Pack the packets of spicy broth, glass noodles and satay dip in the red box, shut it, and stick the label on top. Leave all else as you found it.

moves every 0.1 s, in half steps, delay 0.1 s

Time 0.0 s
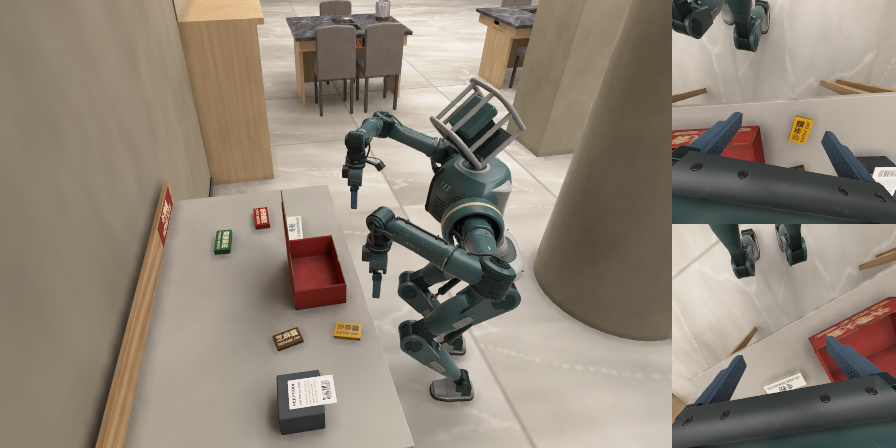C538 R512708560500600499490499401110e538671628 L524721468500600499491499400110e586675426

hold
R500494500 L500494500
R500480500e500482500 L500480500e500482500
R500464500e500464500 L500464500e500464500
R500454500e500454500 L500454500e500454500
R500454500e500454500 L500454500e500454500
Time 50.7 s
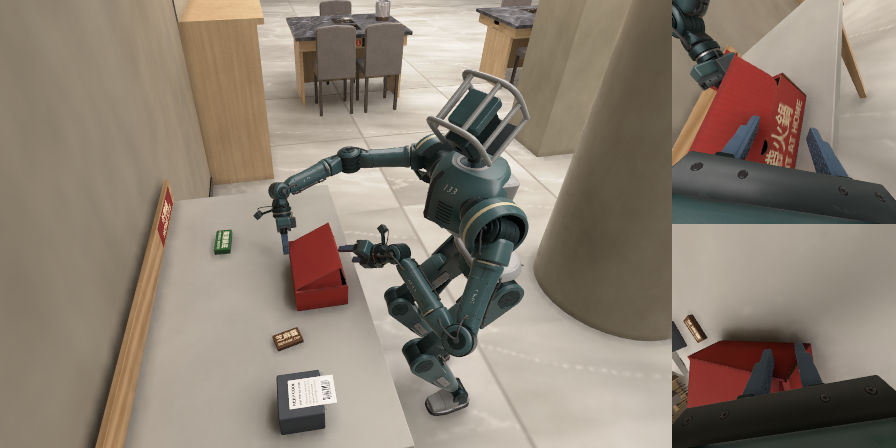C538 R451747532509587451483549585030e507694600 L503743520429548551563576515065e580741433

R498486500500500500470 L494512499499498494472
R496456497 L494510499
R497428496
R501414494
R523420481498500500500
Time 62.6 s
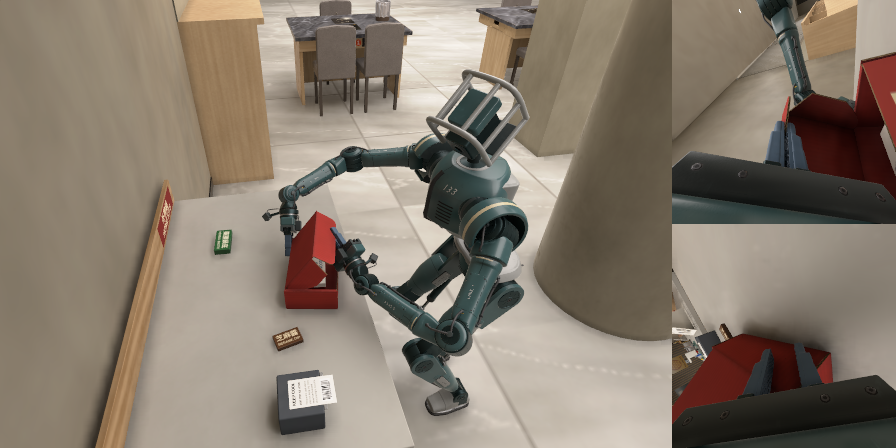C538 R453749529501573431500569573030e510700613 L490715520449467579445584500002e573731426

L474516501498500469500
L472520500499498460500
L480518501499498462500
L484516500499500464500
L488514500498500469500
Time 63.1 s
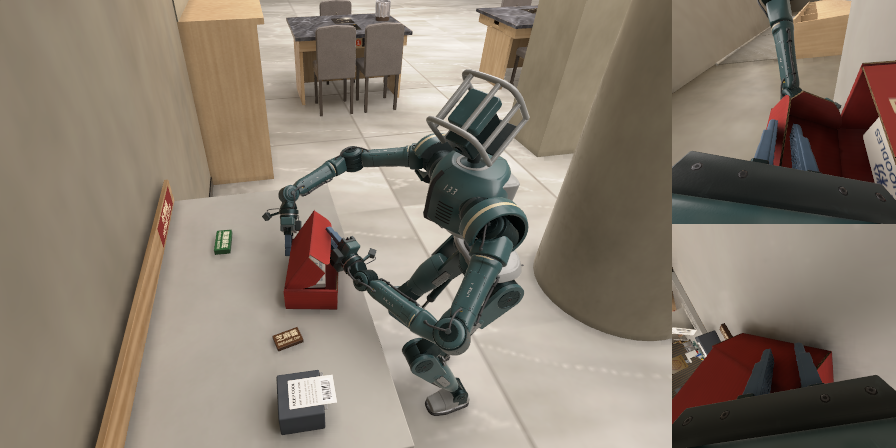C538 R453749529501573431500569573030e510700613 L485718521442481579469595500019e570725424

L492510499498498482500
L496508499
hold
hold
L498520500498500482536
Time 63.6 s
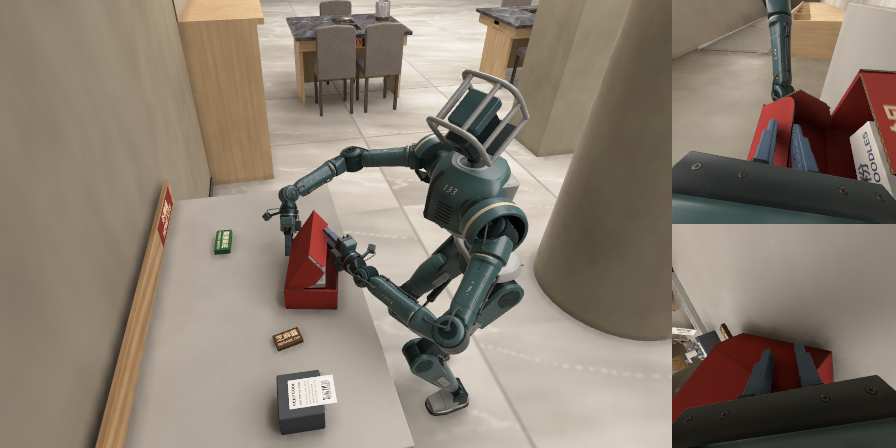C538 R453749529501573431500569573030e510700613 L484719521440487579479598500019e569723423

L498534502498500466500
L502540502500498458500
L506534501500496458500
L510526501498496457500
L512518502498496457500
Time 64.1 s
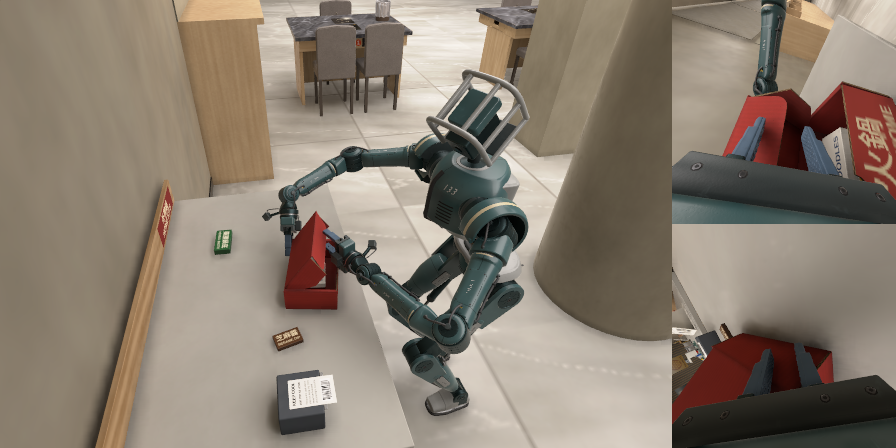C538 R453749529501573431500569573030e510700613 L485725521438505578509600501055e568720422

L512518500497496459500
L514518498497496459500
L516520498496494457500e489470492
L516520500496494457500
L516522500497496459500
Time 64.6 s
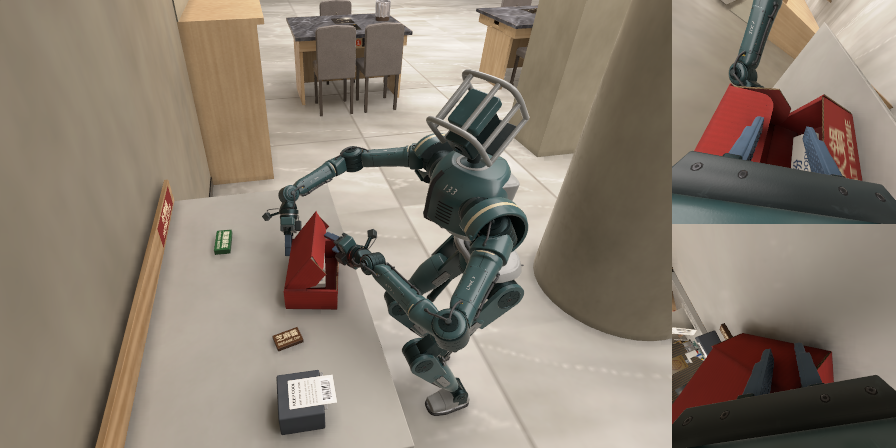C538 R453749529501573431500569573030e510700613 L490729521441528575544590501055e567714419

L518526498497496461500
L518528498496496467500
R500500500 L516528500495496475500
L508520499496498485500
L502510500499500494500
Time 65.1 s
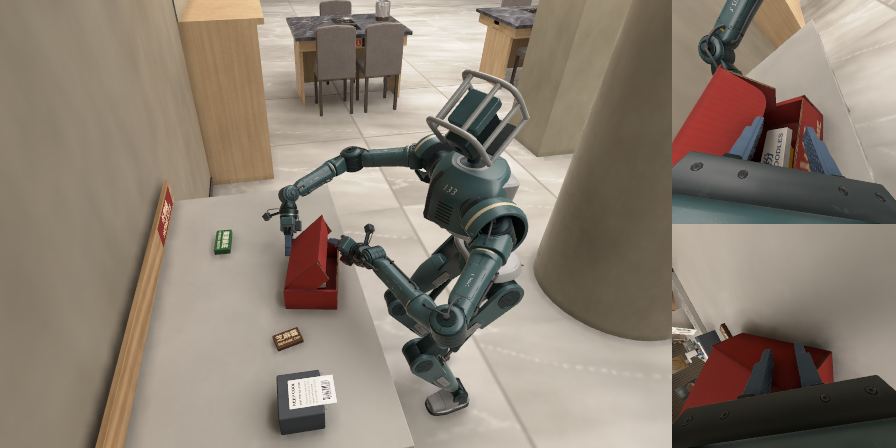C538 R453749529501573431500569573030e510700613 L494735521449546573567574501055e564710419

hold
hold
R500478500500500500470 L502498498
R498454500 L506492499
R498438500 L508488499
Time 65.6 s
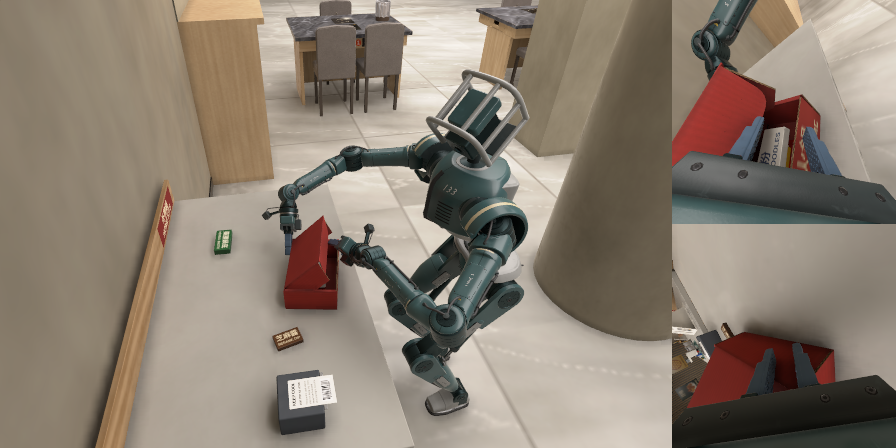C538 R453746529501573431500569573020e510699613 L495734521449546573568574501055e564710419

R500438498502500500500 L508486499
R513442492510502501500 L506490501
R528450486516504502500 L504492501
R539454483512504502500
R543454481506502499500
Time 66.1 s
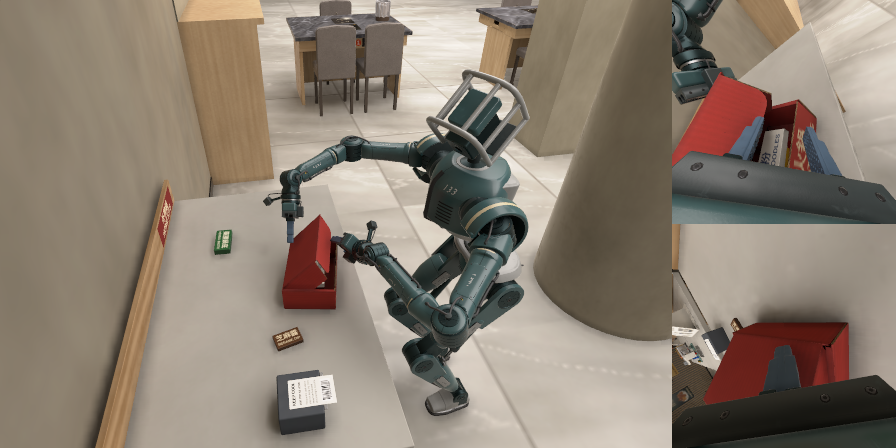C538 R458729527498578437501563578000e510688615 L496732521449546573568574501055e565709418

R545452482
R547452482
R545454484500500500500
R536464487
R525484491
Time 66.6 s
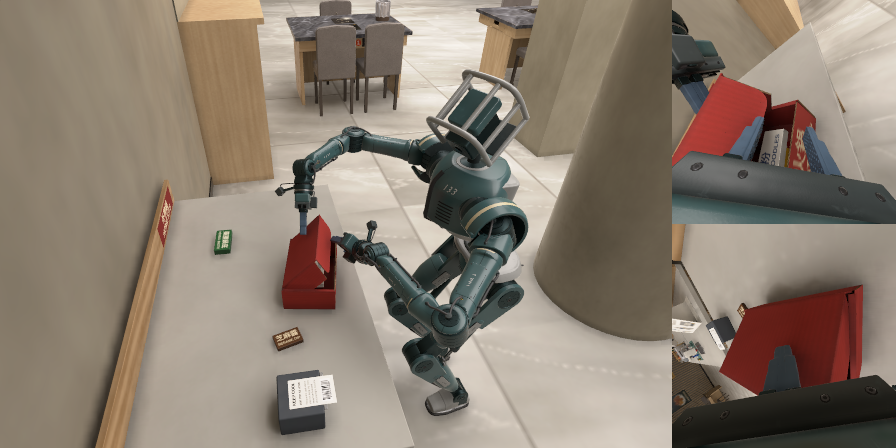C538 R469718522498579438501562579000e511682618 L496732521449546573568574501055e565709418

R519504496
R518514498 L500506500
R518516498 L500510500
R516518498 L502518500
R516520498 L502522500
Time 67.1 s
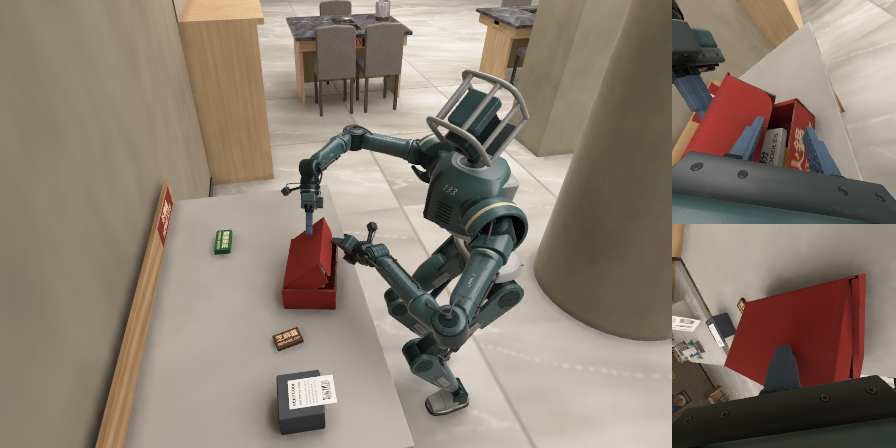C538 R473719522498579438501562579000e512681620 L497733521450546573568573501054e565709418

R516522498 L504526501
R516524498 L506526501
R514526498 L506526501e506510501
R514526498 L506522501e504506501
R512526498 L506518501
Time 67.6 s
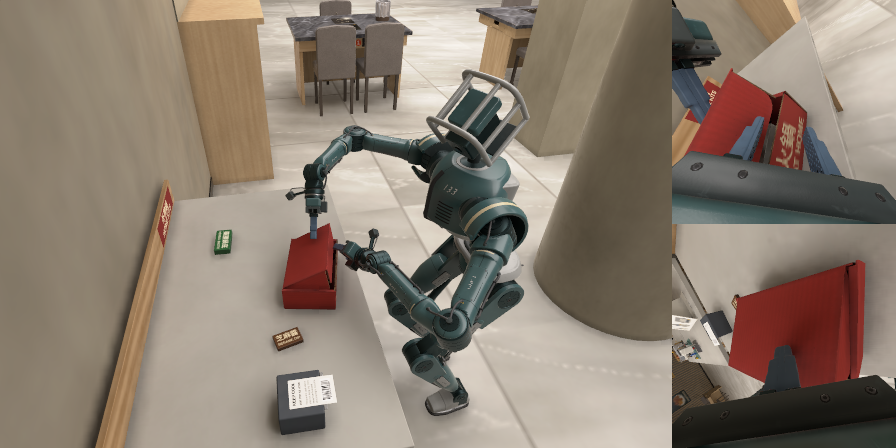C538 R476724522498579438501562579000e512682622 L499741521449546573568573500054e567713419

R512526500 L508510501
R508520499 L506504501
hold
hold
hold
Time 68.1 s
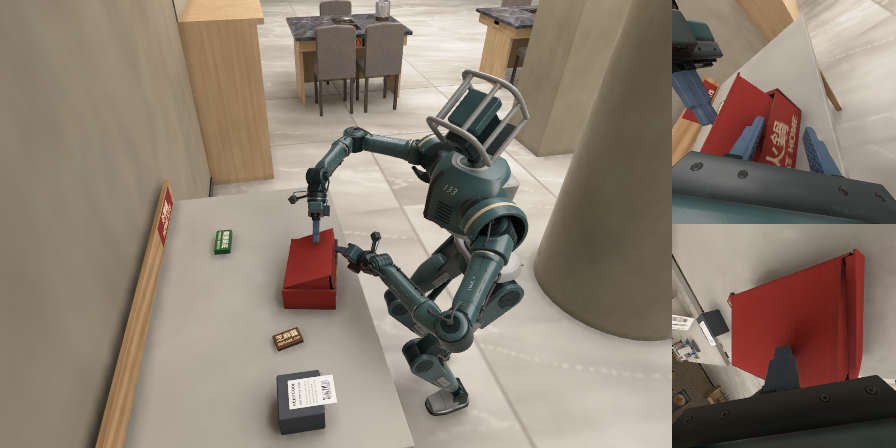C538 R478727522498579438501562579000e512684622 L500743521450547573568573500054e568714419

L521486493501500504500
R502510498 L541476483501500510500
R509514491500500498500 L537476463501502520500
R515520482 L519480446502504531500
R521522477 L508480437503504535500
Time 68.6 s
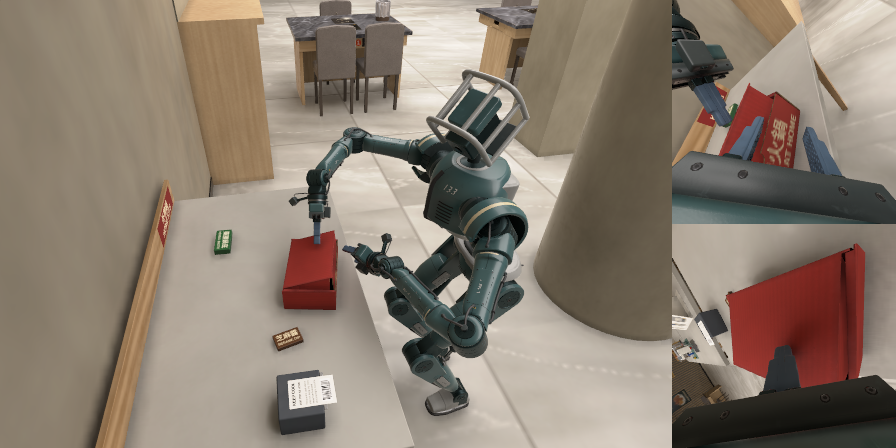C538 R479729521499579438502562579000e512684622 L506739515445540573560580500055e576713414

R523520477 L507482434503504537500
R523518479 L507482432501504536500
R523518479 L504482424501502536500
R521520481e496496487 L502480409502500533500e550432476
R518522484 L501480399502500529500
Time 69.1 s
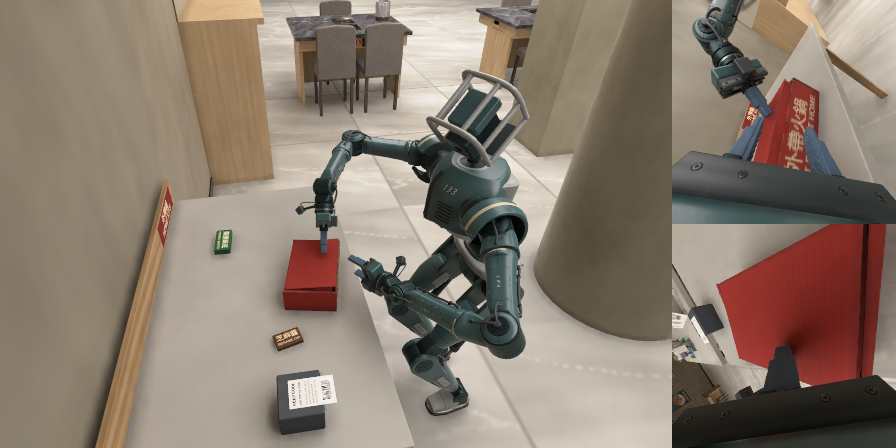C538 R485734514499579438502562579000e511685619 L508733493436518575527596500055e594697404

R512522487 L502484395502500518500
R507524491 L500488395501498508500
R503516494 L495490397500496502500
L493492396500494500500
L492492394500494498500
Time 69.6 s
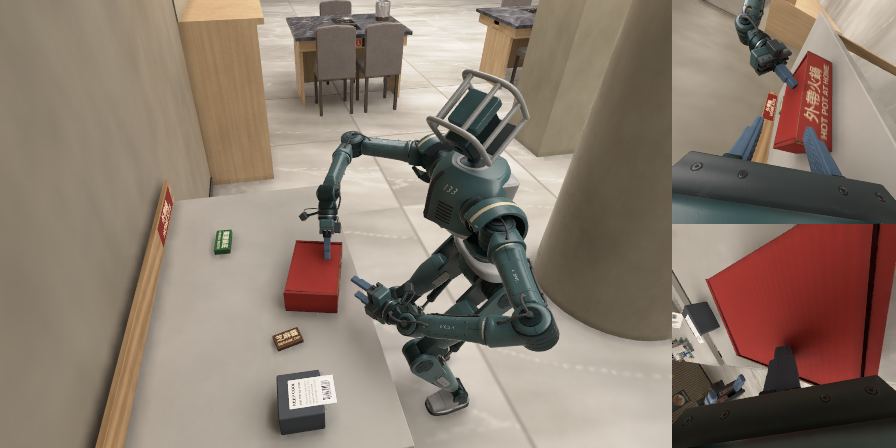C538 R487738513498579438502562579000e510686617 L508729468434512574518598501055e606690402

L492492392500494498500
L492492392500494498500
L492492394500494498500
L494492394500494498500
L494490394500494498500
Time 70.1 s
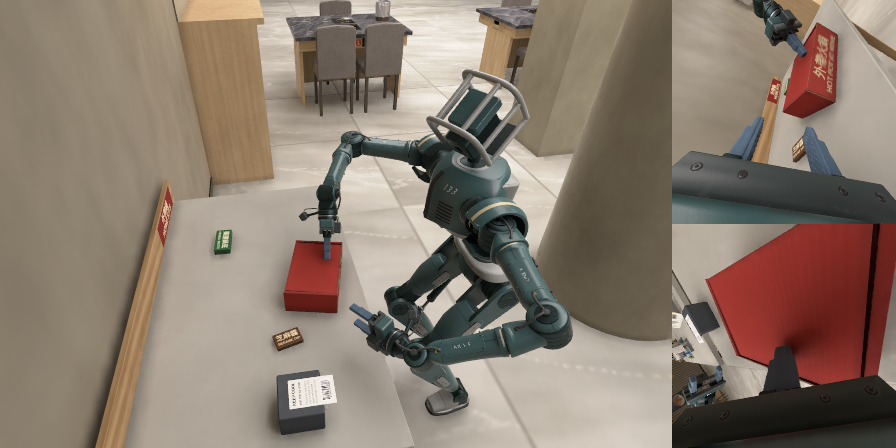C538 R487738513498579438502562579000e510686617 L507727436430513570520598502055e613688402

L492492392500494498500
L492492394500494498500
L491492396500492498500
L493492396
L494494410500494500500
